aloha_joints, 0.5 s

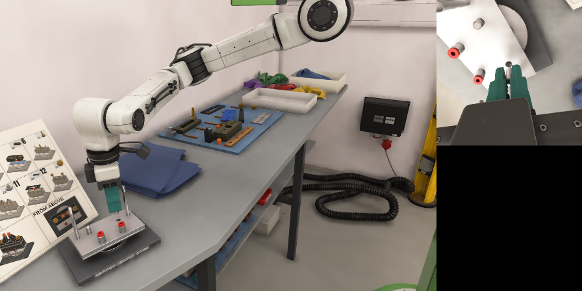R joints -5 70 -98 97 69 -85 54, 685 408 951, 0 0 -100, 78 -63 0, 9. Torso joints 550. Base. Camera 139 822 1397, 47 -77 -42, -86 -51 -3
[-0.085, 1.218, -1.712, 1.701, 1.201, -1.485, 0.939, 0.09, 0.550, 0.000, 0.000, 0.000]

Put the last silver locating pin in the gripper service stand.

[-0.089, 1.192, -1.731, 1.676, 1.175, -1.463, 0.921, 0.00, 0.550, 0.000, 0.000, 0.000]
